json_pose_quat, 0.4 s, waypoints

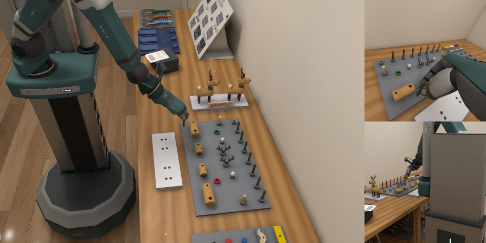R 268 523 946, -25 37 -90, 82 57 1, 0, tips 15 36 125, 16 56 125, 6 44 70. Base. Camera 1053 400 1707, -70 11 -71, 13 99 2
{"arm": {"position": [0.268, 0.523, 0.946], "rotation": [0.199, -0.450, -0.864, -0.109], "gripper": 0.000, "thumb": [0.015, 0.036, 0.125], "index": [0.016, 0.056, 0.125], "middle": [0.006, 0.044, 0.070]}, "base": [0.000, 0.000, 0.000]}

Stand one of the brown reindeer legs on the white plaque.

{"arm": {"position": [0.283, 0.459, 0.917], "rotation": [0.194, -0.485, -0.845, -0.113], "thumb": [0.015, 0.039, 0.124], "index": [0.017, 0.054, 0.125]}}
